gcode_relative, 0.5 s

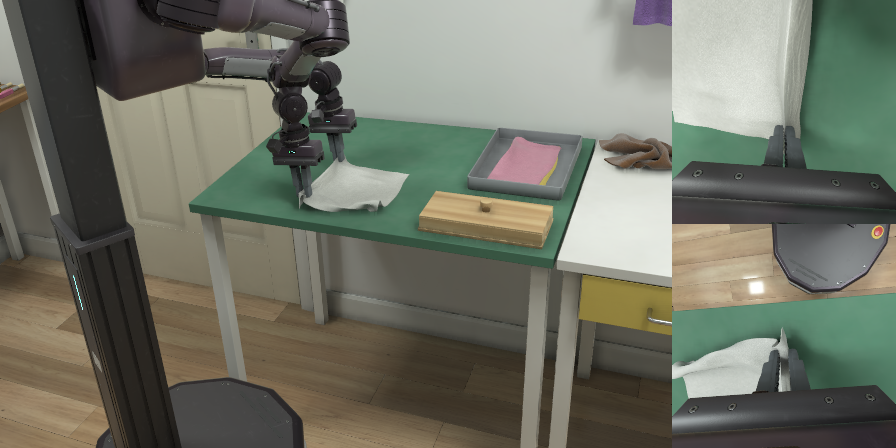R 390 39 39, 0 -11 -99, -53 84 -10, 11. L 562 146 38, 6 -8 -99, -52 85 -10, 2. Base. Camera -430 -1384 862, 47 74 -49, 82 -57 -7

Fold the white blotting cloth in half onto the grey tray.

T1 G91 G1 X-13.3 Y23.3 Z-17.8 A5.7 B0.3 C-0.3 S5.8
T2 G91 G1 X-14.7 Y23.6 Z-17.7 A3.8 B3.5 C0.3 S0.0
